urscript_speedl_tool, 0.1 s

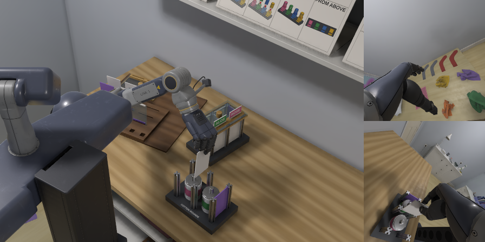R 79 1036 1038, -2 100 -9, 68 -5 -73, 0, tips 15 40 124, 17 54 125, 7 45 63, -10 43 56, -22 42 51. L -763 955 1070, 0 100 0, 85 0 -53, 96, tips 15 12 123, 21 -106 124, 4 -106 125, -13 -107 122, -28 -104 102. Base. Camera 1292, 1 66 75, 100 -1 0

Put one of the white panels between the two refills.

speedl(in_tool([-0.003, 0.016, 0.040, -0.02, -0.02, 0.01]), a=5) # right
rq_move(255) # right
set_thumb([0.000, 0.000, 0.000]) # right
set_index([0.000, 0.000, 0.000]) # right
set_middle([0.000, 0.000, 0.000]) # right
set_ring([0.000, 0.000, 0.000]) # right
set_little([0.000, 0.000, 0.000]) # right
speedl(in_tool([0.000, 0.000, 0.000, 0.00, 0.00, 0.00]), a=5) # left
rq_move(0) # left
set_thumb([0.000, 0.000, 0.000]) # left
set_index([0.000, 0.000, 0.000]) # left
set_middle([0.000, 0.000, 0.000]) # left
set_ring([0.000, 0.000, 0.000]) # left
set_little([0.000, 0.000, 0.000]) # left
set_base([0.000, 0.000, 0.00])
